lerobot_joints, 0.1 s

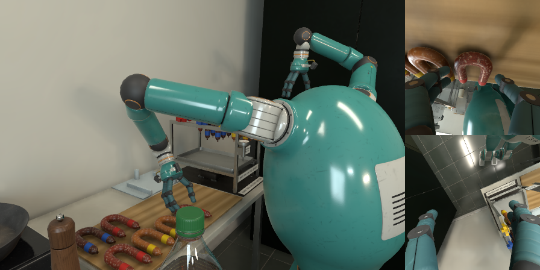R joints 122 91 -65 115 127 -111 -30, 329 -278 402, 0 0 -100, 0 100 0, 126, tips 0 -75 146, 12 74 147, -12 74 147. L joints 105 77 -122 106 -54 72 -39, 298 313 52, -57 -12 -81, 34 -94 -9, 82, tips 0 50 145, 12 -48 146, -12 -49 147. Torso joints 462. Base. Camera -476 757 504, 81 -54 -23, -55 -83 1
{"right_j1.pos": 121.9, "right_j2.pos": 91.2, "right_j3.pos": -65.5, "right_j4.pos": 115.2, "right_j5.pos": 127.0, "right_j6.pos": -110.8, "right_j7.pos": -30.1, "right_grip.pos": 100, "right_thumb_x.pos": 0.0, "right_thumb_y.pos": -74.9, "right_thumb_z.pos": 145.6, "right_index_x.pos": 11.5, "right_index_y.pos": 73.7, "right_index_z.pos": 146.7, "right_middle_x.pos": -11.5, "right_middle_y.pos": 73.7, "right_middle_z.pos": 146.7, "left_j1.pos": 104.7, "left_j2.pos": 76.7, "left_j3.pos": -121.7, "left_j4.pos": 106.5, "left_j5.pos": -54.0, "left_j6.pos": 71.9, "left_j7.pos": -39.4, "left_grip.pos": 65, "left_thumb_x.pos": 0.0, "left_thumb_y.pos": 50.2, "left_thumb_z.pos": 145.3, "left_index_x.pos": 11.5, "left_index_y.pos": -48.2, "left_index_z.pos": 146.3, "left_middle_x.pos": -11.5, "left_middle_y.pos": -48.7, "left_middle_z.pos": 147.1, "t1.pos": 462.0, "forward.pos": 0.0, "left.pos": 0.0, "turn_left.pos": 0.0}

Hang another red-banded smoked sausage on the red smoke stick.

{"right_j1.pos": 121.9, "right_j2.pos": 91.2, "right_j3.pos": -65.5, "right_j4.pos": 115.3, "right_j5.pos": 127.0, "right_j6.pos": -110.8, "right_j7.pos": -30.1, "right_grip.pos": 100, "right_thumb_x.pos": 0.0, "right_thumb_y.pos": -74.9, "right_thumb_z.pos": 145.6, "right_index_x.pos": 11.5, "right_index_y.pos": 73.6, "right_index_z.pos": 146.8, "right_middle_x.pos": -11.5, "right_middle_y.pos": 73.6, "right_middle_z.pos": 146.8, "left_j1.pos": 102.4, "left_j2.pos": 75.4, "left_j3.pos": -121.7, "left_j4.pos": 105.6, "left_j5.pos": -54.6, "left_j6.pos": 70.0, "left_j7.pos": -39.8, "left_grip.pos": 65, "left_thumb_x.pos": 0.0, "left_thumb_y.pos": 50.5, "left_thumb_z.pos": 145.8, "left_index_x.pos": 11.5, "left_index_y.pos": -48.3, "left_index_z.pos": 146.2, "left_middle_x.pos": -11.5, "left_middle_y.pos": -49.1, "left_middle_z.pos": 147.1, "t1.pos": 462.0, "forward.pos": 0.0, "left.pos": 0.0, "turn_left.pos": 0.0}
